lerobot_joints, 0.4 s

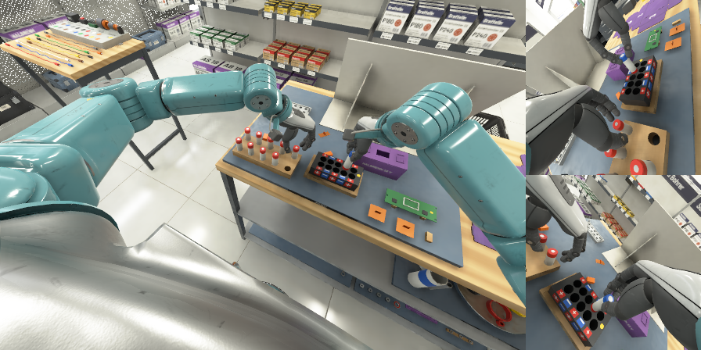R joints 69 17 -59 104 34 -94 51, 530 -24 116, 0 0 -100, 97 25 0, 10, tips 16 34 124, 25 58 126, 6 58 125. L joints 76 45 -74 110 61 -61 24, 516 126 77, 1 0 -100, -76 64 0, 34, tips 14 -22 124, 24 -71 125, 7 -71 126. Torso joints 293. Base. Camera 137 34 477, 50 27 -82, 47 -88 0
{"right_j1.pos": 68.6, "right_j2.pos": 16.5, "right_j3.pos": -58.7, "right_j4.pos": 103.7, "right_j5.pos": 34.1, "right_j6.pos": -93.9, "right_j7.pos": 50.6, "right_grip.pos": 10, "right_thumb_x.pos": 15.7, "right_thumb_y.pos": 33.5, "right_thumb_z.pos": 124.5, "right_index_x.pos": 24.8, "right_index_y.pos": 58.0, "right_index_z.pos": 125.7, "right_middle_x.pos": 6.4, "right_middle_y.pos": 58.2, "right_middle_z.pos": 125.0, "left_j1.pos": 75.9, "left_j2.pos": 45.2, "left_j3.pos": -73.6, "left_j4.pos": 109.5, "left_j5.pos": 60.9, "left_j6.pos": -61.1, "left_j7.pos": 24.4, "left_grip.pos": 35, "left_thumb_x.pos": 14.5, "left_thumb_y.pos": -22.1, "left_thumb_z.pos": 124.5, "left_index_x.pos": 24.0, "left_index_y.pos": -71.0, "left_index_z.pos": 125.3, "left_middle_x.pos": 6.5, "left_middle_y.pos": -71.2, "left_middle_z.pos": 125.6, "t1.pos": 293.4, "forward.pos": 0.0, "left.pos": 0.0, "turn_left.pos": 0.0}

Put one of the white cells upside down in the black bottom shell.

{"right_j1.pos": 65.7, "right_j2.pos": 17.8, "right_j3.pos": -59.6, "right_j4.pos": 104.4, "right_j5.pos": 31.7, "right_j6.pos": -90.7, "right_j7.pos": 51.1, "right_grip.pos": 0, "right_thumb_x.pos": 18.0, "right_thumb_y.pos": 48.1, "right_thumb_z.pos": 119.6, "right_index_x.pos": 22.7, "right_index_y.pos": 49.6, "right_index_z.pos": 122.7, "right_middle_x.pos": 6.1, "right_middle_y.pos": 52.4, "right_middle_z.pos": 122.2, "left_j1.pos": 75.9, "left_j2.pos": 45.2, "left_j3.pos": -73.6, "left_j4.pos": 109.5, "left_j5.pos": 60.9, "left_j6.pos": -61.0, "left_j7.pos": 24.4, "left_grip.pos": 36, "left_thumb_x.pos": 14.7, "left_thumb_y.pos": -22.6, "left_thumb_z.pos": 124.5, "left_index_x.pos": 24.0, "left_index_y.pos": -71.0, "left_index_z.pos": 125.3, "left_middle_x.pos": 6.5, "left_middle_y.pos": -71.2, "left_middle_z.pos": 125.5, "t1.pos": 293.4, "forward.pos": 0.0, "left.pos": 0.1, "turn_left.pos": 0.0}
